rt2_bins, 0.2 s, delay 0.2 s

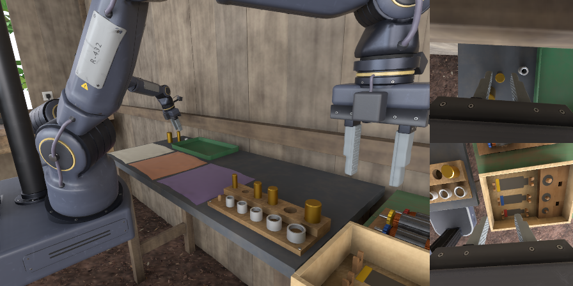R 359 -622 215, 0 0 -100, 0 -100 0, 47. L 675 501 80, 34 0 -94, 0 -100 0, 33. Base. Camera -17 -752 359, 58 77 -26, 79 -62 -6

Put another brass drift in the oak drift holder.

0 128 128 128 128 128 128 145 129 128 118 128 128 128 178 128 128 128
